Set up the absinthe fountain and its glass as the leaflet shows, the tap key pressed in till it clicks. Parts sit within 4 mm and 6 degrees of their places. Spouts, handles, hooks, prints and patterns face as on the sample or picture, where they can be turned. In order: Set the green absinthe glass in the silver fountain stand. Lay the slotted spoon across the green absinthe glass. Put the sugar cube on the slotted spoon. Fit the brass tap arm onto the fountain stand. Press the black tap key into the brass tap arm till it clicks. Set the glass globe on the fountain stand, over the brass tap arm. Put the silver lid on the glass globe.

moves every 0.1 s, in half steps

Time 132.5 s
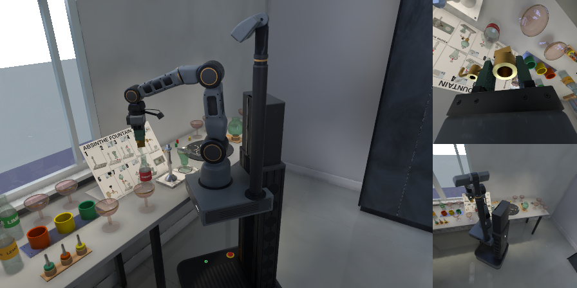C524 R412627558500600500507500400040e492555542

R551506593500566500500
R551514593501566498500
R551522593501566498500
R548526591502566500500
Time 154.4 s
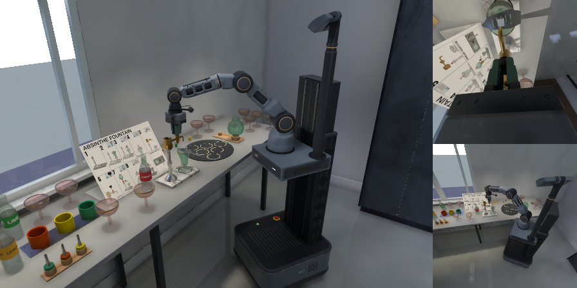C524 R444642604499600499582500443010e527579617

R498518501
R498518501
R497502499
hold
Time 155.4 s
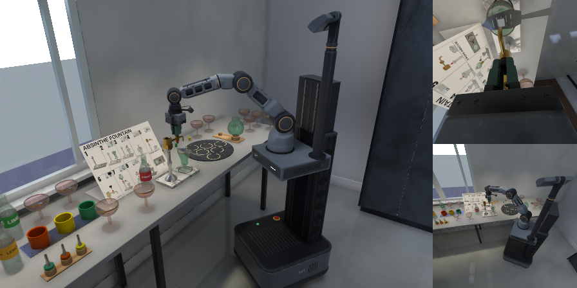C524 R443642604499600499582500443010e527579617

hold
hold
hold
hold
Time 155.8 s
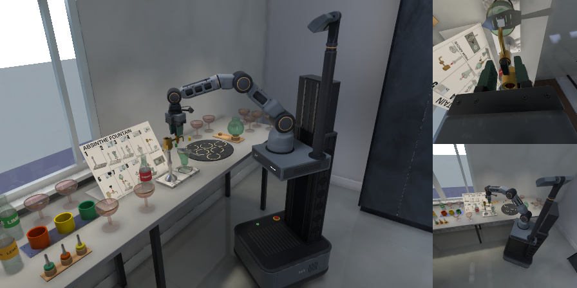C524 R443643604499600499582500443034e527579617

hold
hold
R500474500
R502446503500500500540
R515432519503496498540
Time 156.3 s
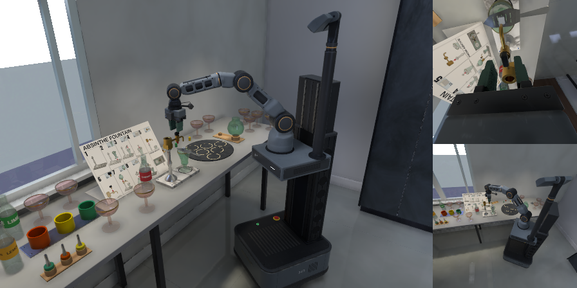C524 R444636604499600499583500443034e528578617

R531438539505492497540
R550468568508488494540
R568500592512484492538
R577520605516482492500
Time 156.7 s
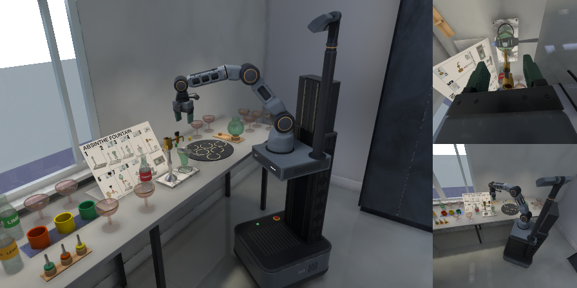C524 R455631619503600506588500452069e536570622

R578522607516480492500
R578522607516480492500
R576522608514480493500
R576522608516480494500
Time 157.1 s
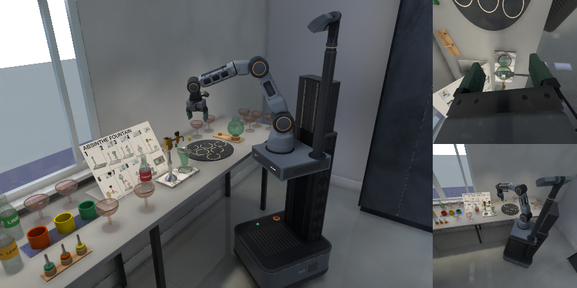C524 R472635642506598517594500465084e549563628

R576522608518480495500
R575522606518480495500
R575522606517480493500
R576520608517480496500
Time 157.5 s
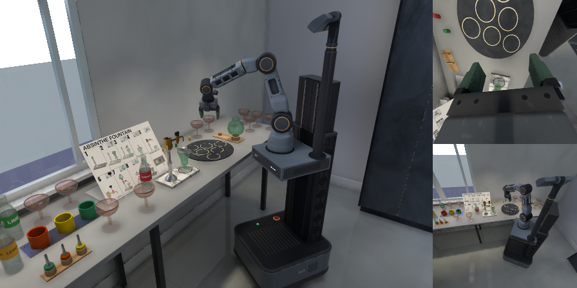C524 R488640664507595530598500479084e560558631

R576520608517482496500
R575520606518482498500
R574520607518480498500
R574520607518480498500
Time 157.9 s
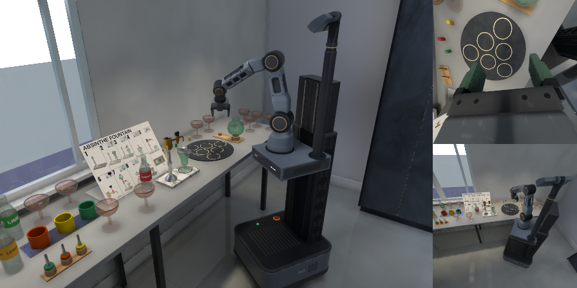C524 R504644686503591541600500493084e568556633

R576520608518480498500
R574520607519480499500
R573518605519480499500
R568518599517482501500
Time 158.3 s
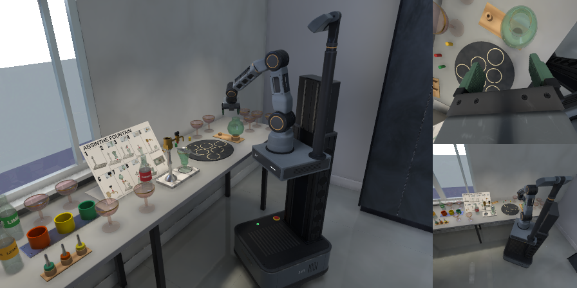C524 R519648707497585552600500507084e573556635

R559516585516484502500
R545512564511488502500
R529506543507492500500
R514502522
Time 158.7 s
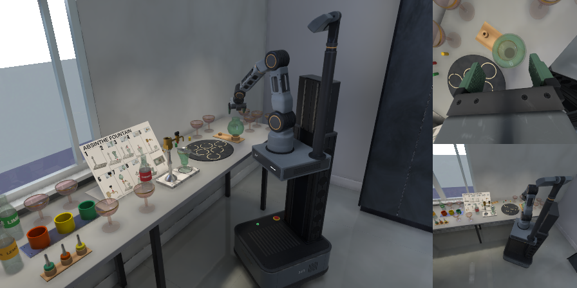C524 R528650719492582557599500515084e574556638

hold
hold
R498500501
R499504503
R498518511
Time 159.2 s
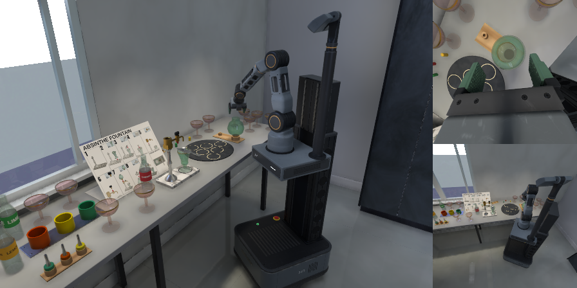C524 R528650720492582557599500515084e573556638

R499532520
R497540528
R497540528
R498538526502500499500
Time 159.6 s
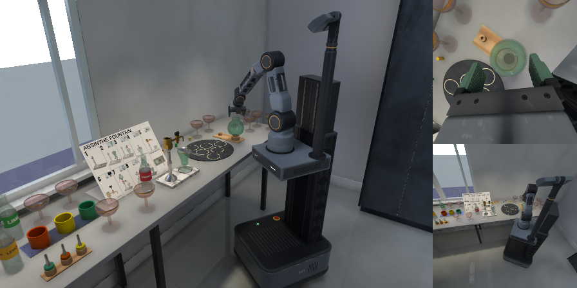C524 R527658725492582557599500515084e568559646

R497532524
R496526519
R498522516
R499516510
